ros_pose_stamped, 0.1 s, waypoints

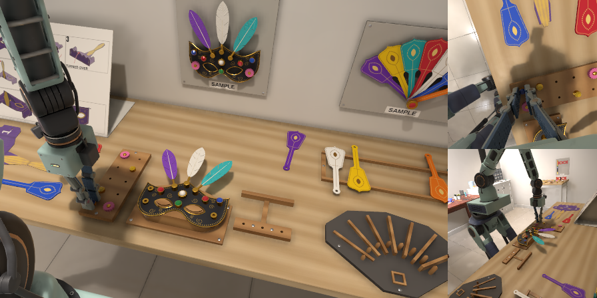R 360 150 35, 0 0 -100, 100 -2 0, 14. Camera -31 -232 615, 73 14 -67, 21 -98 3
pose: {position: {x: 0.3601, y: 0.1499, z: 0.0348}, orientation: {x: 0.713, y: 0.701, z: -0.003, w: 0.001}}
gripper: {position: 0.0139}

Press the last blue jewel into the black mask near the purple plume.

pose: {position: {x: 0.3685, y: 0.1326, z: 0.0676}, orientation: {x: 0.716, y: 0.698, z: -0.004, w: -0.001}}
gripper: {position: 0.0000}
